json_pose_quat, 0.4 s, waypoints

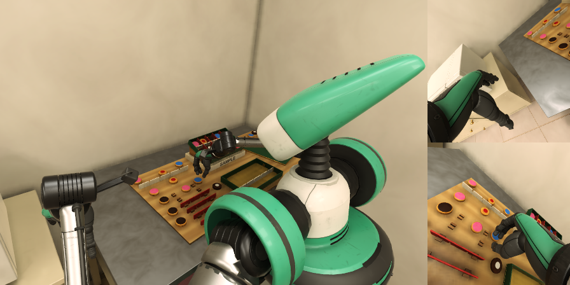R 543 -71 98, 5 0 -100, 100 7 5, 15, tips 16 32 124, 23 62 126, 7 62 125, -10 40 66, -22 39 59. L 334 428 247, 0 0 -100, -100 0 0, 96, tips 15 12 123, 21 -106 124, 4 -106 125, -13 -107 122, -28 -104 102. Base. Camera -135 485 689, 66 -60 -45, -65 -76 6
{"right": {"position": [0.543, -0.071, 0.098], "rotation": [0.020, 0.681, 0.732, 0.018], "gripper": 0.015, "thumb": [0.016, 0.032, 0.124], "index": [0.023, 0.062, 0.126], "middle": [0.007, 0.062, 0.125], "ring": [-0.010, 0.040, 0.066], "little": [-0.022, 0.039, 0.059]}, "left": {"position": [0.334, 0.428, 0.247], "rotation": [0.000, 0.707, -0.707, 0.000], "gripper": 0.096, "thumb": [0.015, 0.012, 0.123], "index": [0.021, -0.106, 0.124], "middle": [0.004, -0.106, 0.125], "ring": [-0.013, -0.107, 0.122], "little": [-0.028, -0.104, 0.102]}, "base": [0.000, 0.000, 0.000]}

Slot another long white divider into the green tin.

{"right": {"position": [0.691, 0.007, 0.083], "rotation": [0.002, 0.691, 0.723, 0.004], "thumb": [0.016, 0.031, 0.125], "index": [0.024, 0.062, 0.126], "middle": [0.007, 0.062, 0.126], "little": [-0.021, 0.039, 0.059]}}
